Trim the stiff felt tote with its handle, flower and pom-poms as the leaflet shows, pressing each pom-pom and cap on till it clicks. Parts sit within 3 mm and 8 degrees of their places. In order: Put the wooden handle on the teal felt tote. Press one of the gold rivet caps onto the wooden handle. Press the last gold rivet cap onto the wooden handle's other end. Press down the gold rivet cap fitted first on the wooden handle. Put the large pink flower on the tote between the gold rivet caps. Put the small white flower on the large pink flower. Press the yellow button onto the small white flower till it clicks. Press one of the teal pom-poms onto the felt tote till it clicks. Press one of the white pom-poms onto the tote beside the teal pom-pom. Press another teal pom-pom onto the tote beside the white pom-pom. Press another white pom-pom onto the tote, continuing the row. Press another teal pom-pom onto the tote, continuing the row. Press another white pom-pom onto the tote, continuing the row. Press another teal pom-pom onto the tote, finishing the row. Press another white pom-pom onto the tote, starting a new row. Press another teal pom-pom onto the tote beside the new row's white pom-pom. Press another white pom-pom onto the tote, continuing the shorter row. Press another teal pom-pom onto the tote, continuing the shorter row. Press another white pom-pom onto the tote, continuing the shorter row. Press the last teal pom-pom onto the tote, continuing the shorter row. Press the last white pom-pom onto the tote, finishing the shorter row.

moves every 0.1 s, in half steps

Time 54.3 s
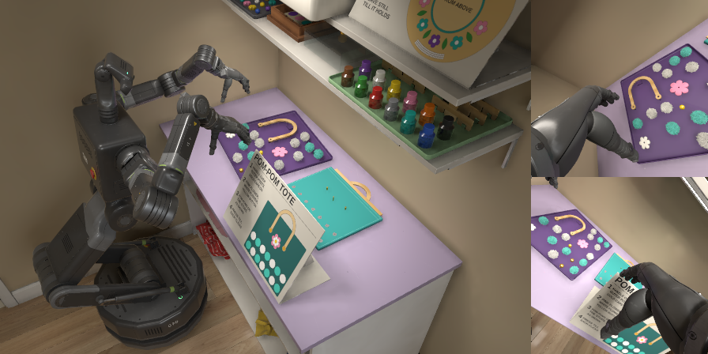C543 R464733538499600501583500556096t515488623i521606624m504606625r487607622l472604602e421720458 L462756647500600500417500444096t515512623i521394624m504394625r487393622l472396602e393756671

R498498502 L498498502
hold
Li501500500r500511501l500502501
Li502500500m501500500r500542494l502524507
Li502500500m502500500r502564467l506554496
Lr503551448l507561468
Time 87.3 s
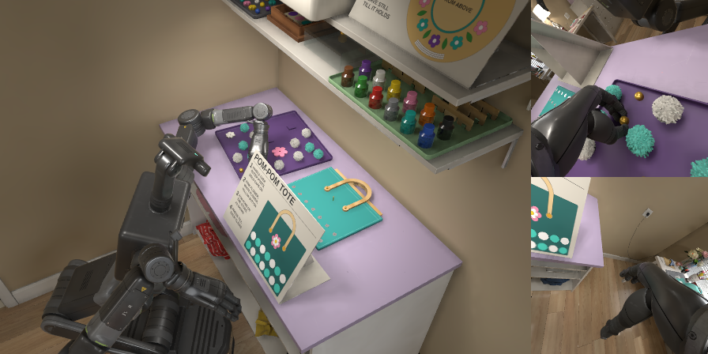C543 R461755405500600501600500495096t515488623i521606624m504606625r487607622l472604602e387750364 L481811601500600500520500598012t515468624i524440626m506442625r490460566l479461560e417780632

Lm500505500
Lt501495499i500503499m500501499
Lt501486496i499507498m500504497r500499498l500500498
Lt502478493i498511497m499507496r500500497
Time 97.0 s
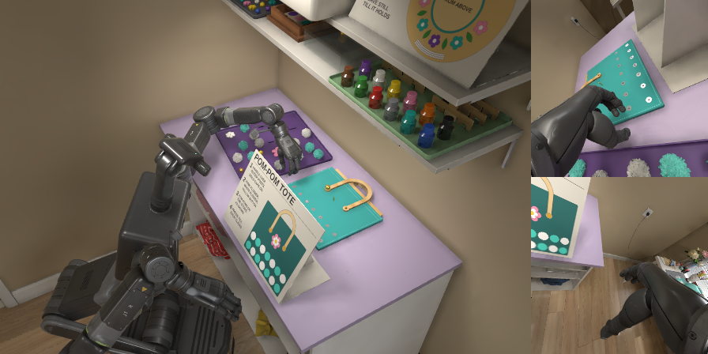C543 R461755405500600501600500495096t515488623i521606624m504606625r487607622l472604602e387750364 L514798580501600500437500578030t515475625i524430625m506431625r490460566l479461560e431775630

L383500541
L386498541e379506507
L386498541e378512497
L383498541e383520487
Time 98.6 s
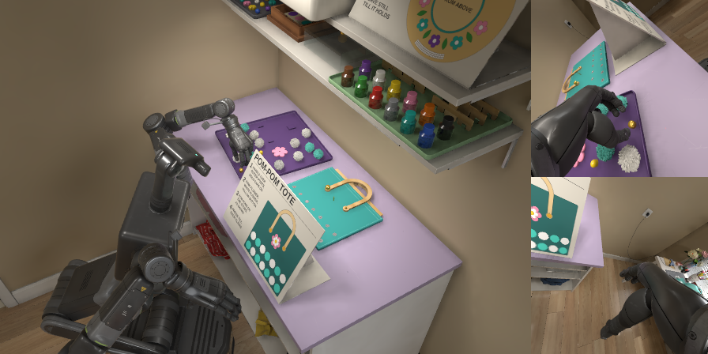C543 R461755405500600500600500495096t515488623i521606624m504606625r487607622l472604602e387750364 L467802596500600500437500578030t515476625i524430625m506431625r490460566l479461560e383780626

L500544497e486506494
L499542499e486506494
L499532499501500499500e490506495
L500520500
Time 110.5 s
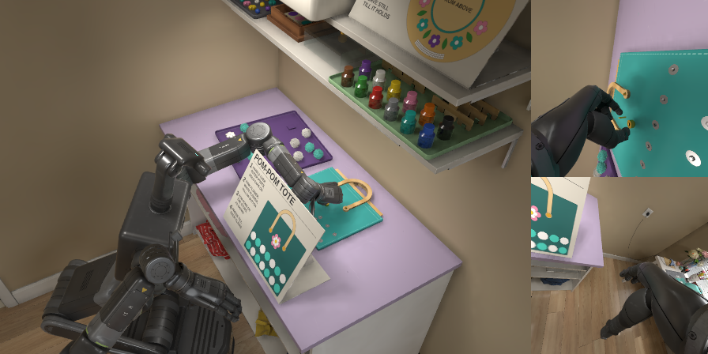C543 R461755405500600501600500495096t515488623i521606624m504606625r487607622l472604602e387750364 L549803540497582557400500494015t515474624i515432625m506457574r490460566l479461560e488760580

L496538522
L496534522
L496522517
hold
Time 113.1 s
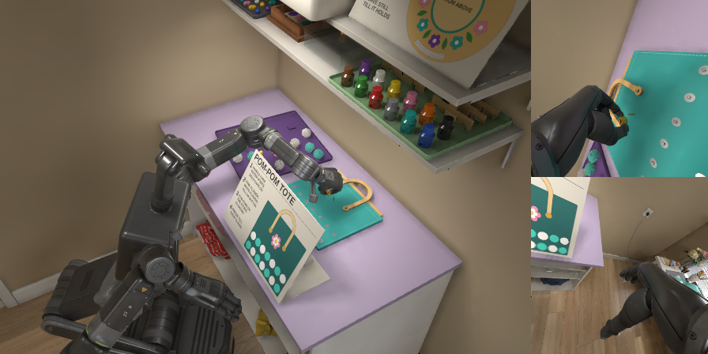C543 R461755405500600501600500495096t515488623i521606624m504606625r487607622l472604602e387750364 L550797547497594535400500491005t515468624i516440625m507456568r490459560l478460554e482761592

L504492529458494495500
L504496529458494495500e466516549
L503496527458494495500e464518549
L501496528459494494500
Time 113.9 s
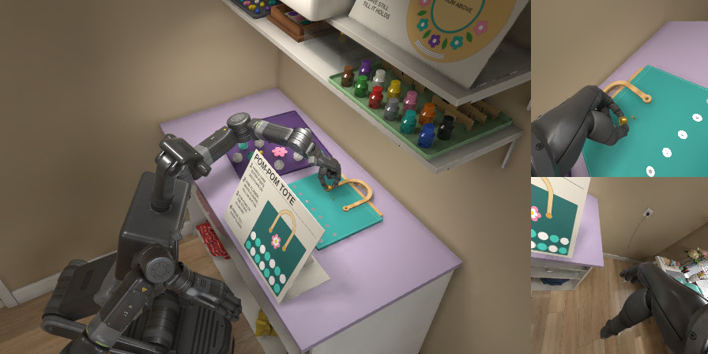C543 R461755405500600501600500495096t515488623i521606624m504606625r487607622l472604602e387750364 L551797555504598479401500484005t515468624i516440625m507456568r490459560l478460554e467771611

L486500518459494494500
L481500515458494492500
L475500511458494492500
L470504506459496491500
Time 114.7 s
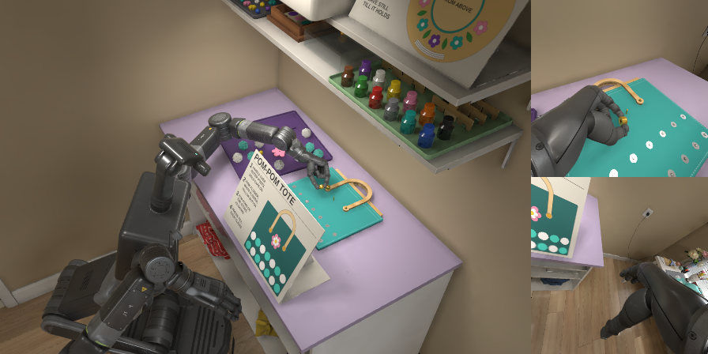C543 R461755405500600501600500495096t515488623i521606624m504606625r487607622l472604602e387750364 L543799556516575436403501477005t515468624i516440625m507456568r490459560l478460554e447779625

L489522499487498498500
L492530500492500500500
L494532500
L497532500
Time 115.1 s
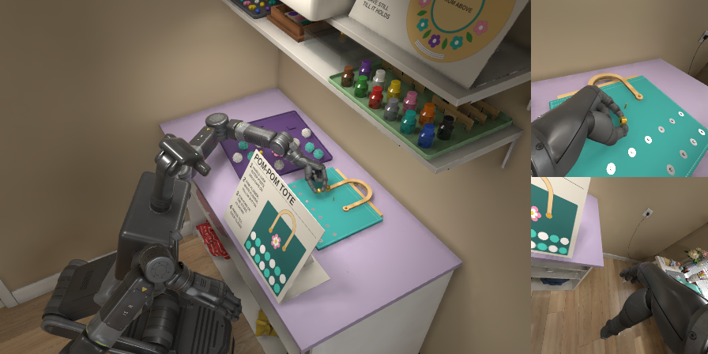C543 R461755405500600501600500495096t515488623i521606624m504606625r487607622l472604602e387750364 L542804556516571431403500477005t514468624i516440625m507456567r490458559l478460554e444781626

L499534501
L499526501
hold
hold
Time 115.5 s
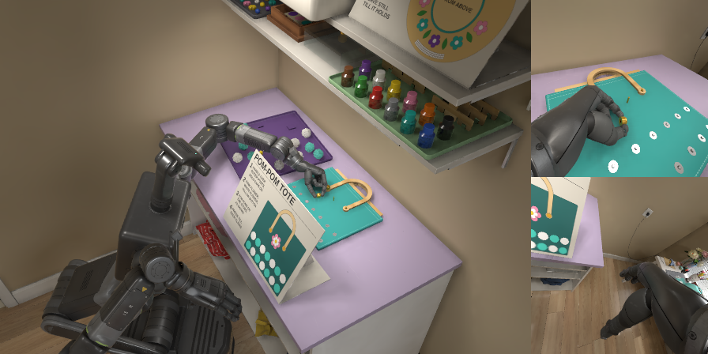C543 R461755405500600501600500495096t515488623i521606624m504606625r487607622l472604602e387750364 L542809556516571431403500477005t515468624i516440625m507456567r490458559l478460554e444782626

hold
L499498499t500497500i500502500
Lt500499500i500501500
Lt500501500i500499500
Lt500502500
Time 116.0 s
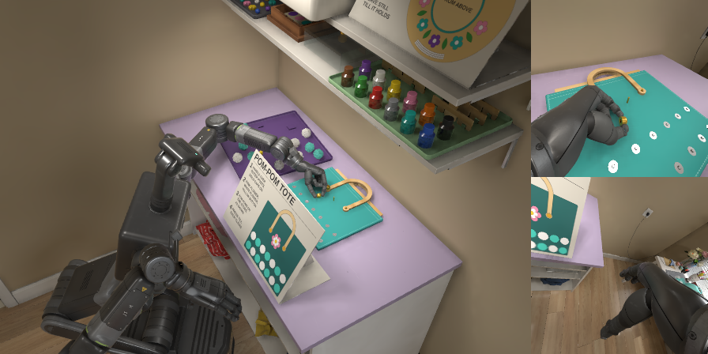C543 R461755405500600501600500495096t515488623i521606624m504606625r487607622l472604602e387750364 L542809556516571431403500477006t515468624i515438625m507456567r490458559l478460554e444782626

Lt500503500i500498500
Lt500503500i500498500
Lt500504500i500497500
Lt500504500
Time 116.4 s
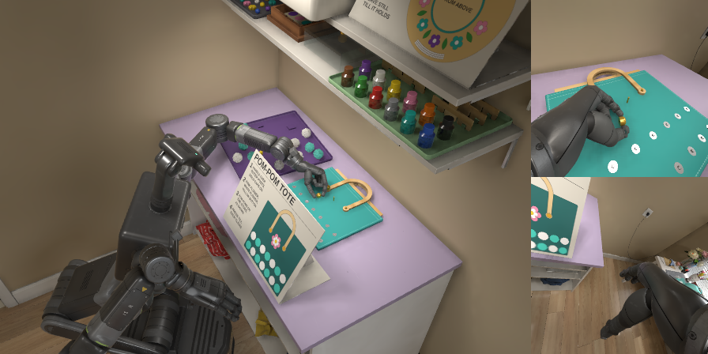C543 R461755405500600501600500495096t515488623i521606624m504606625r487607622l472604602e387750364 L542809556516571431403500477010t515471624i516436625m507456567r490458559l478460554e444782626

Lt499504500
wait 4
Lt499500500
hold
hold
Lt499499500
hold
hold
L495486512
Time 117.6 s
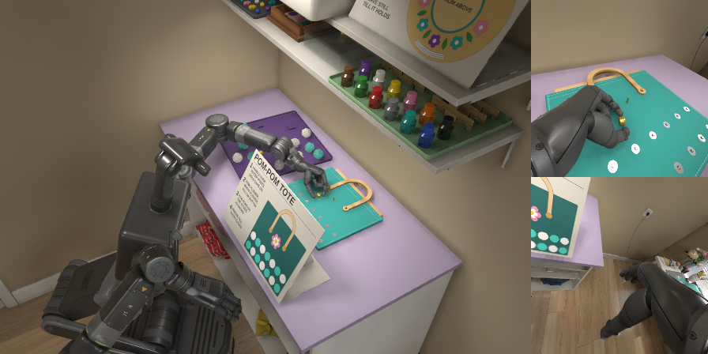C543 R461755405500600501600500495096t515488623i521606624m504606625r487607622l472604602e387750364 L542809556516571431403500477013t514474624i516435625m507456567r490458559l478460554e444782626

L493472525t500499500
L491456529i499499500m500500502r500500502l500500501
L492450524t501501500i500498500m500500505r500502503l501501503e488482505
L495446515i500498500r500502503l501502503
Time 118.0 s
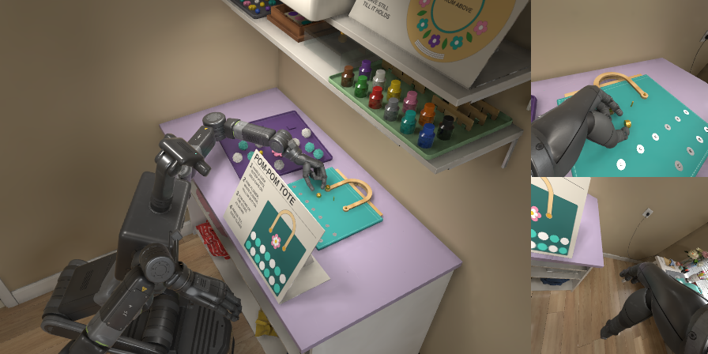C543 R461755405500600500600500495096t515488623i521606624m504606625r487607622l472604602e387750364 L541803561516571431403500477013t514473624i515434625m507456569r490459561l478460555e441780627

L497448506i500498500m500500505r500501503l501501503
L497466500m500500502l500500502
L497484500m499500502r500500502l500500502
Lr500500502
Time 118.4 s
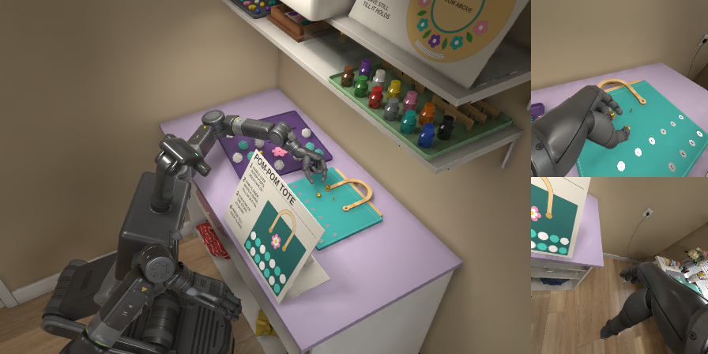C543 R461755405500600501600500495096t515488623i521606624m504606625r487607622l472604602e387750364 L541796562516571431403500477015t515474624i515432625m507457573r490460564l479461558e441778627

Ll500500501
Lm500500501
L500498497506500500500
L504496496515500502500r500500501
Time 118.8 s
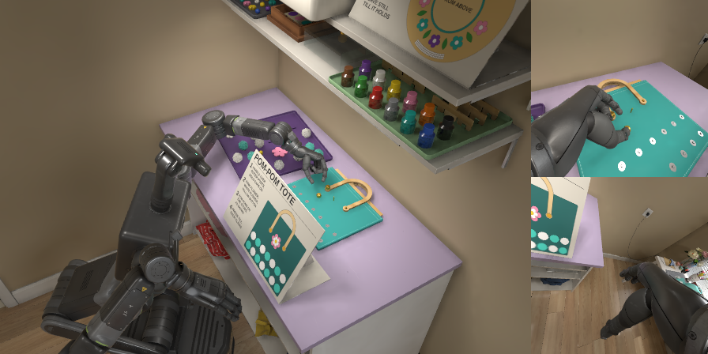C543 R461755405500600500600500495096t515488623i521606624m504606625r487607622l472604602e387750364 L541796562516573433403500477015t515474624i515431625m506457574r490460565l478461559e441778627

L506494492524500505500
L510494491531502507500
L511494488538502509500
L511494488541502509500
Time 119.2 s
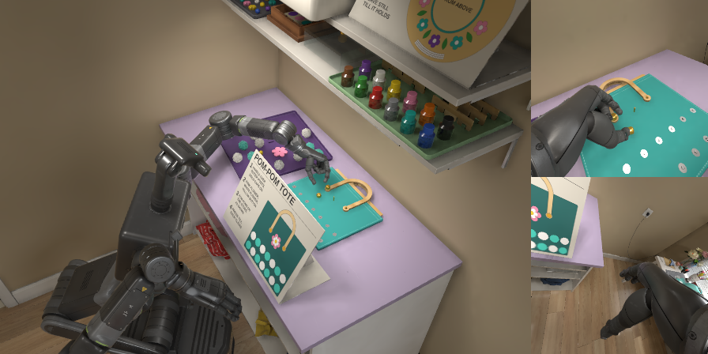C543 R461755405500600500600500495096t515488623i521606624m504606625r487607622l472604602e387750364 L543796561511586450402500478015t515474624i515431625m506457574r490460566l478461559e449777624

L511494488542502508500
L510496491541502509500
L511494488541502509500
L511496488539502508500e550472463
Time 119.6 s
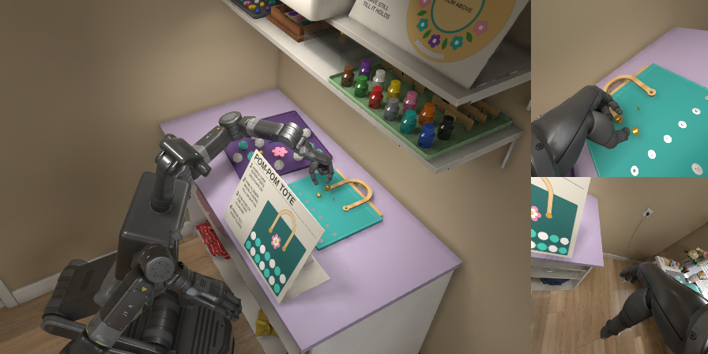C543 R461755405500600500600500495096t515488623i521606624m504606625r487607622l472604602e387750364 L545796559505597475402500479015t515474624i515431625m506457574r490460566l478461559e460773617

L509496486541504506500
L508496488542502508500
L509498486542502508500
L509498486539502508500
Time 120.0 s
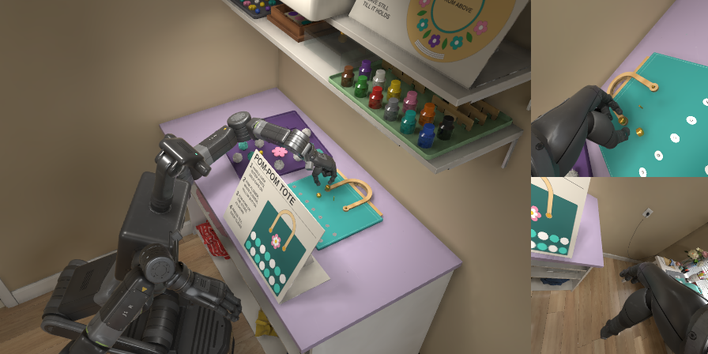C543 R461755405500600501600500495096t515488623i521606624m504606625r487607622l472604602e387750364 L547796558500600503402500481015t515474624i515431625m506457574r490460566l478461559e469768609

L508498488539502508500
L506498486541502506500
L506500486541502506500
L505500485541504506500e535472447
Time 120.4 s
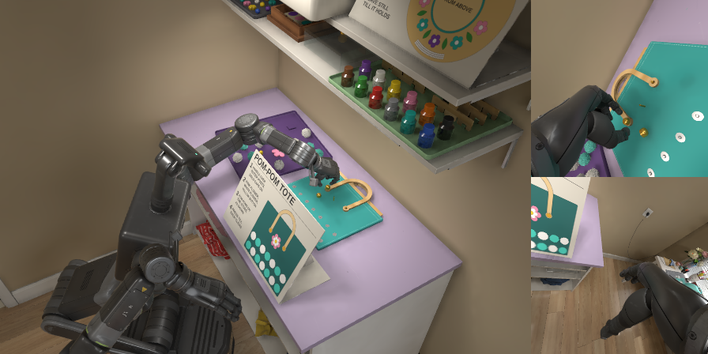C543 R461755405500600501600500495096t515488623i521606624m504606625r487607622l472604602e387750364 L549796556495595529402500482015t515474624i515431625m506457574r490460566l478461559e477764600

L505500485541502506500
L502500485541502506500
L493502480539502508500
L480502472538502506500
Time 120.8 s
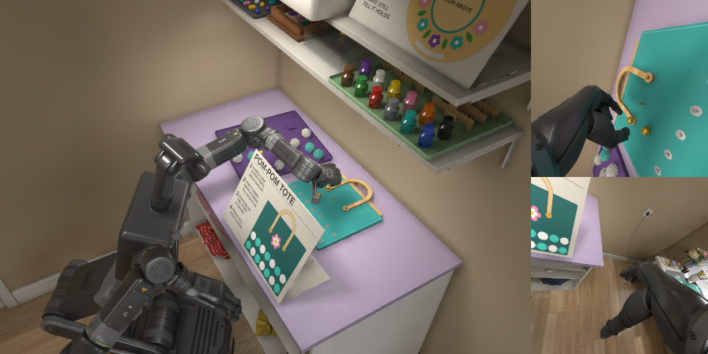C543 R461755405500600501600500495096t515488623i521606624m504606625r487607622l472604602e387750364 L548796554491584554401500484015t515474624i515431625m506457574r490460566l478461559e483760590

L470514470530502503500e516476458
L470536476518502502500e510488475
L478548493e505504493
L487550509501500501500
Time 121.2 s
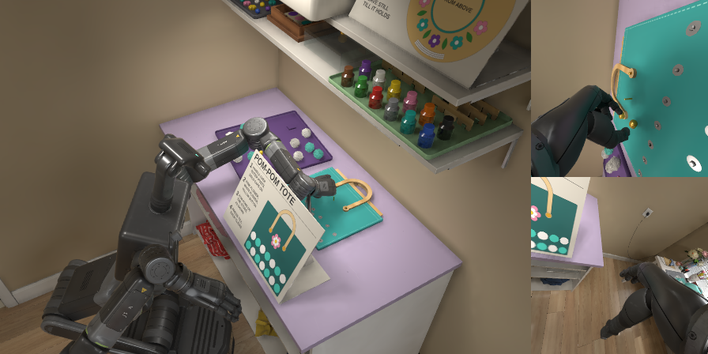C543 R461755404500600501600500495096t515488623i521606624m504606625r487607622l472604602e387750364 L544801550491577564401500485015t515474624i515431625m506457574r490460566l478461559e486758585

L493542522
L494536527
L496524522
hold
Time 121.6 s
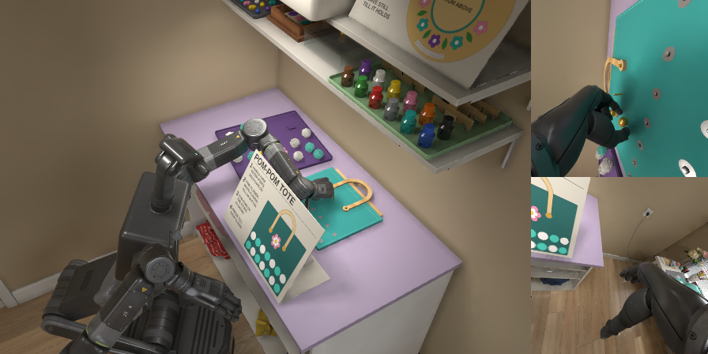C543 R461755405500600501600500495096t515488623i521606624m504606625r487607622l472604602e387750364 L543809554490577563401500485015t515474624i515431625m506457574r490460566l478461559e485762588

L498502504
hold
Lt500496499i500504499m500500499r500500499l501500499
Lm500500497r500500497l501500497
hold
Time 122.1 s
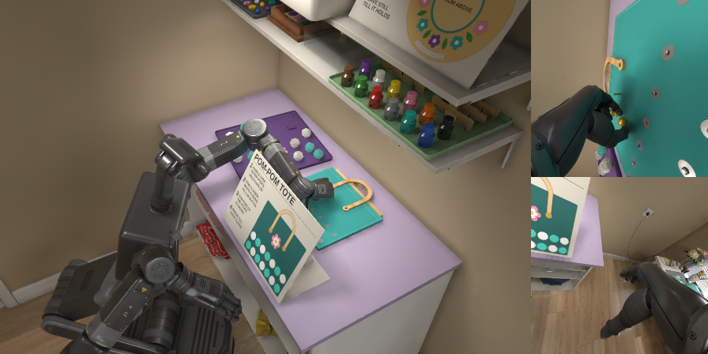C543 R461755405500600501600500495096t515488623i521606624m504606625r487607622l472604602e387750364 L543809554491577563401500485010t515471623i515435624m506457572r490460564l479461557e484762589

Lm500500497r500500497
Li500501500m500500497r500500497l500499498
Lt500499500i500502500m500500497
Lt500497500i500503500m500500497r500499498l500499498
Lt500499501i500501501m500500505r500500505l500501504
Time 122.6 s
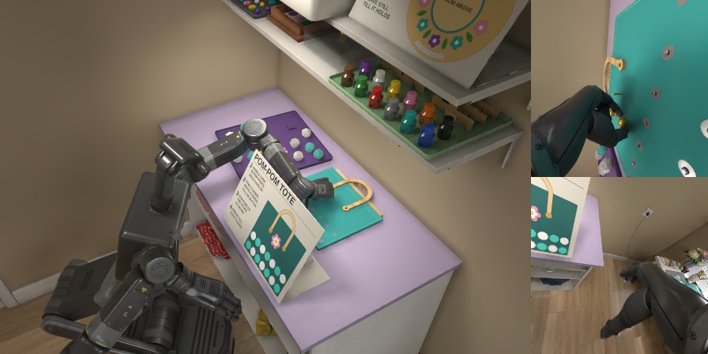C543 R461755405500600501600500495096t515488623i521606624m504606625r487607622l472604602e387750364 L543809554491577563401500485008t515470623i516437624m506457568r490460561l479460555e484762589

Lt500495501i500505501r500500505
L497490503494500500500t500501500i500499500
L498482504487500498500t501495499i501506498m500499500r500499499l500499500
L498480504480498496500t500497499i500504499m500500497r500500497l501500497
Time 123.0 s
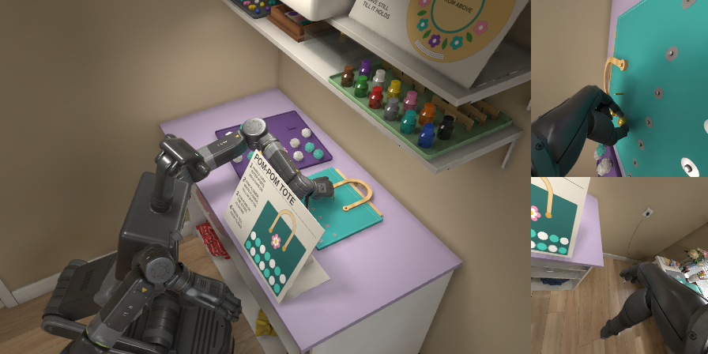C543 R461755404500600501600500495096t515488623i521606624m504606625r487607622l472604602e387750364 L543808554491579561401500485006t515468624i516439625m506456573r490460566l478461559e484762590

L497486506478498496500i500503500l501500497
L497492506475498496500m500500497r500500497l501500498
L498494507475498496500t501495499i501504499m500500497r500500497l500499498
L498494507469498496500m500500497
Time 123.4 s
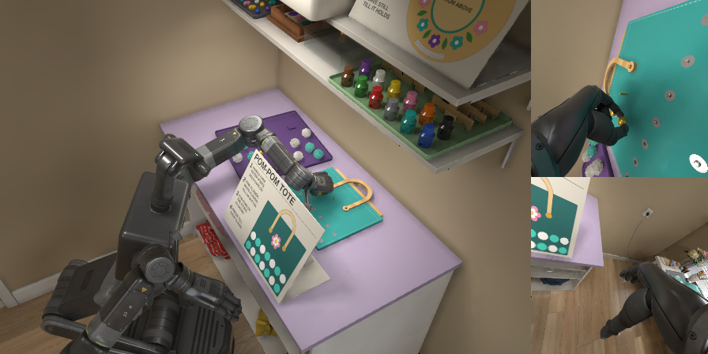C543 R461755405500600501600500495096t515488623i521606624m504606625r487607622l472604602e387750364 L543807555492588547401500483005t515468624i516439625m506456569r490460562l479461556e480763596

L498494507465498494500m500500497r500499498l500499498
L497494508461498492500t500495499i500505498e468510542
L497496508461498492500m500499498r500499498
L497496508461498492500t500494499r500499498l500499499
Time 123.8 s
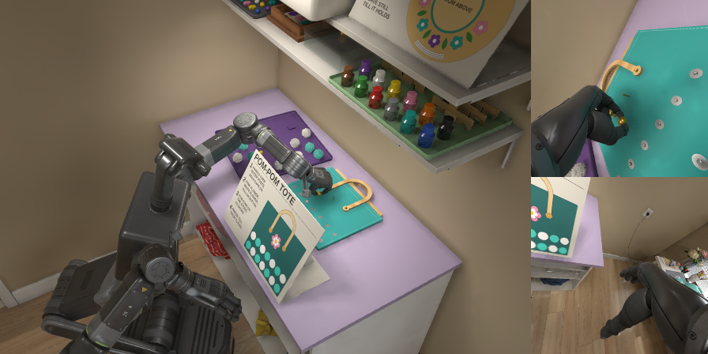C543 R461755405500600501600500495096t515488623i521606624m504606625r487607622l472604602e387750364 L543806555496597524402501482005t515467624i516440625m507456566r490459560l479460554e474765604

L497498508459498494500i501505499m500500498
L498496507461498492500
L498498507461498492500t501494498m500500499r500499499l500500499
L495498507461498492500t501493498i501507498
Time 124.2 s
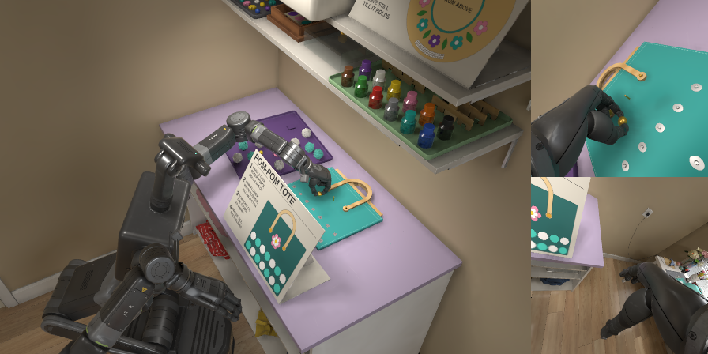C543 R461755405500600501600500495096t515488623i521606624m504606625r487607622l472604602e387750364 L543806555501600497402500481004t515467624i516439625m507456565r490458558l478459553e467770612

L495498507461498492500m500499499
L495498507461498492500i501508498r499499499l500500499
L497498508461498492500m500500499
L497502508459498491500t501492498m500500499r500499499
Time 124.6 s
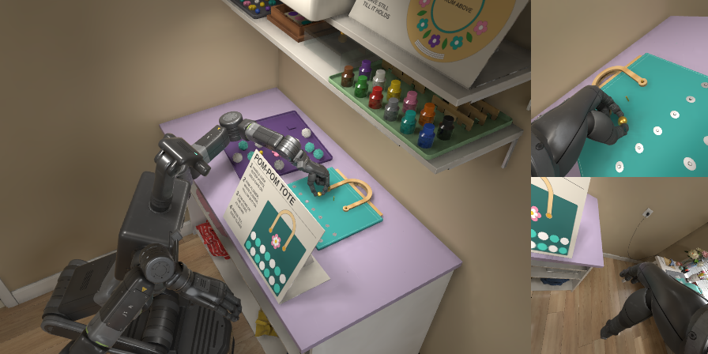C543 R461755405500600501600500495096t515488623i521606624m504606625r487607622l472604602e387750364 L543806555506596471402500479005t515467624i516439625m507455564r490457557l478459552e459774618

L497502508461498490500r500500499
L497502506461498490500
L497500506462498491500i501509497
L497500506466498493500
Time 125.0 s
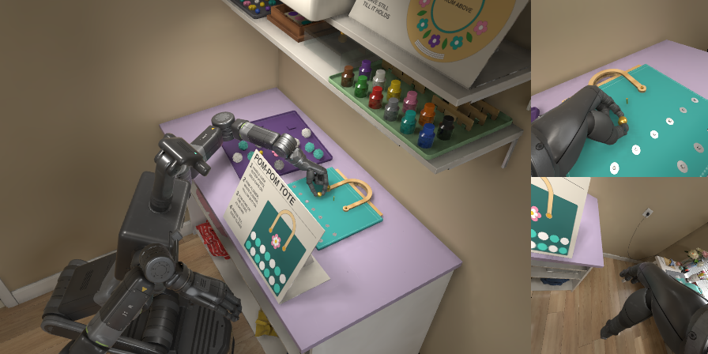C543 R461755405500600501600500495096t515488623i521606624m504606625r487607622l472604602e387750364 L542807555512584448402500478004t515466624i516439625m507455563r490457556l478459551e450778623

L497500506472498493500t500491497
L498502504479498495500
L499502501485500498500t501490497
L499500501487500498500
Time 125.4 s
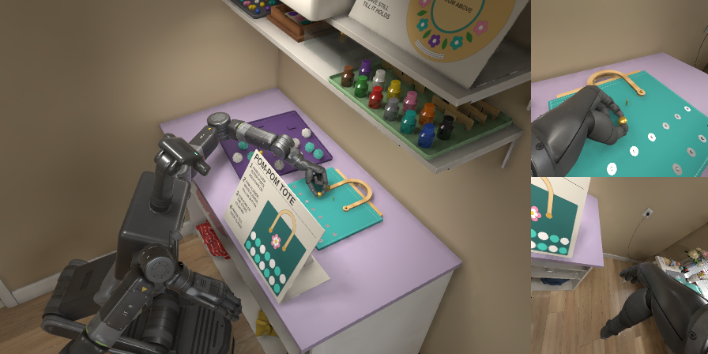C543 R461755405500600501600500495096t515488623i521606624m504606625r487607622l472604602e387750364 L543807556515575435403500477004t515467624i516440625m507455563r490457556l478459551e446779625

L497500503489500497500i501509497
L497500503489498497500
L499500501489498497500i502510497
L499502501489500497500
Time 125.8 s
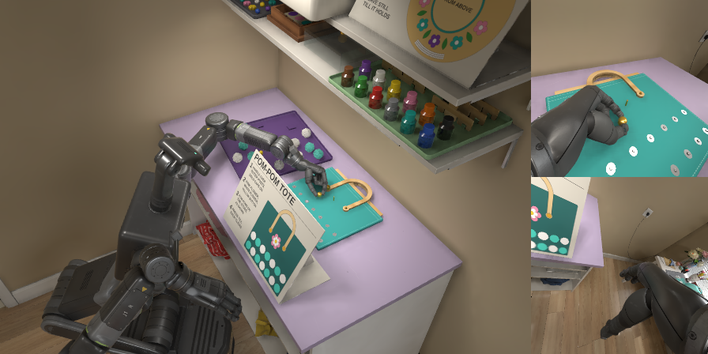C543 R461755405500600501600500495096t515488623i521606624m504606625r487607622l472604602e387750364 L543807556517569430403500476004t515467624i516440625m507455563r490457556l478459551e444780626

L499502501490500498500
L497508503492500497500
L497512500493500498500
L497510500
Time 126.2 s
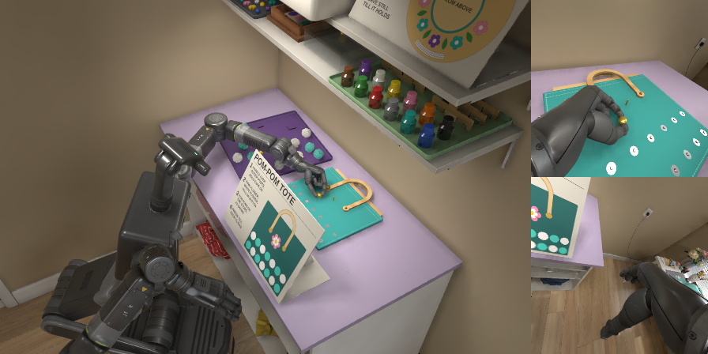C543 R461755405500600501600500495096t515488623i521606624m504606625r487607622l472604602e387750364 L543808556518565426403500476004t515467624i516440625m507455563r490457556l478459551e442781627

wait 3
L497498500
hold
L499498499
L499498499
hold
hold
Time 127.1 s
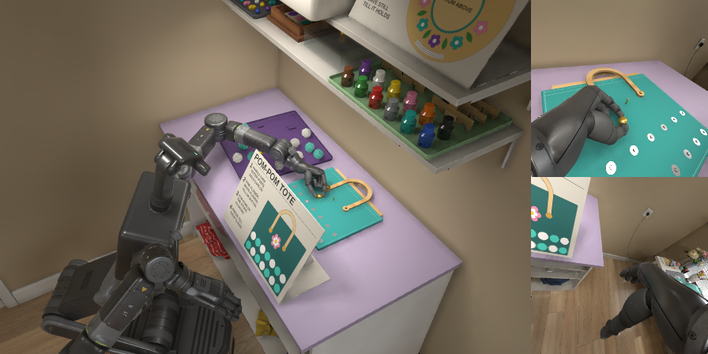C543 R461755405500600501600500495096t515488623i521606624m504606625r487607622l472604602e387750364 L543809556518564426403500476004t515467624i516440625m507455563r490457556l478459551e442781627

Lt501495499i500505499
L497498500t499500500i500501500
Lt500501500i500499500
Lt500502500i500499500
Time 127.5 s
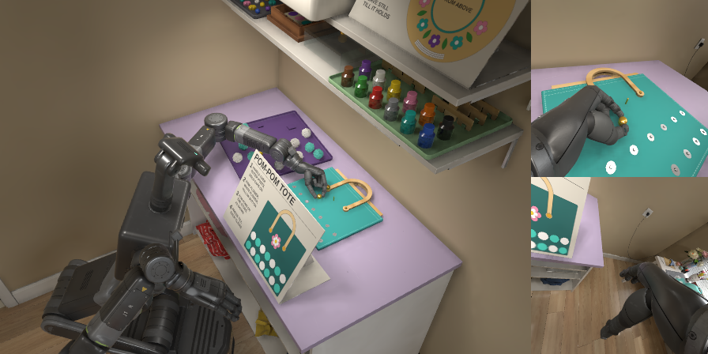C543 R461755405500600501600500495096t515488623i521606624m504606625r487607622l472604602e387750364 L542809556518564426403500476006t515468624i516438626m507455563r490457556l478459551e442781627

Lt500502500i500498500
Lt500503500i500497500
Lt500506500i500495500m500502503r500501502l500501502
Lt500506500m500501504r500502506l501502506
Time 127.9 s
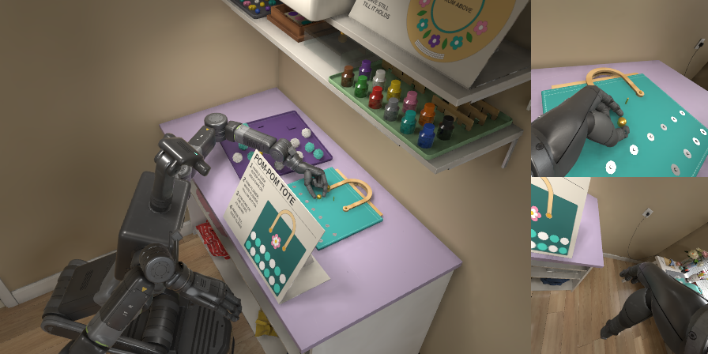C543 R461755405500600501600500495096t515488623i521606624m504606625r487607622l472604602e387750364 L542809556518564426403500476012t515472624i516434626m507456565r490458557l478459552e442781627

Li499497500m500502508r500501505l501502506
Lt500501500m500500506l501501505
Lm500500503r500500502l501500505
Lm500500502r500500502l501500505
